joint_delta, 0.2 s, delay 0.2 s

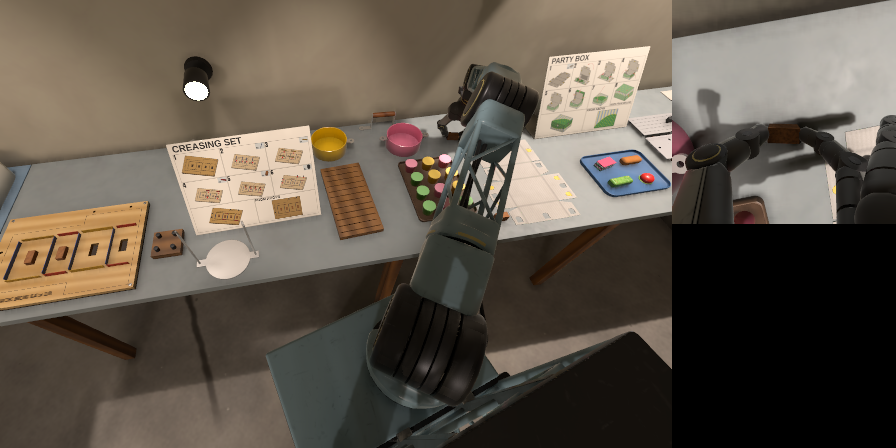R joints 50 77 11 43 -11 49 75, 742 -698 32, 17 -12 -98, -47 -88 3, 38, tips 0 -32 175, 30 122 159, 0 30 177, -30 118 163. Torso joints 584. Base. Head -25 56. Camera 4 173 923, 50 -23 -83, -42 -91 0

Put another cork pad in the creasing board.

R500488499507502505500484t500524492i500487510m500466486r500490507 B500500500
